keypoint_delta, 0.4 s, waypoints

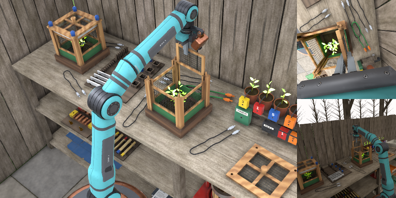R 96 1102 1487, 0 100 0, 71 0 71, 7. Base. Camera 2298, -6 69 73, 100 9 0

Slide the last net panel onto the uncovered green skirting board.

R500581501505500505496500495 B500500500
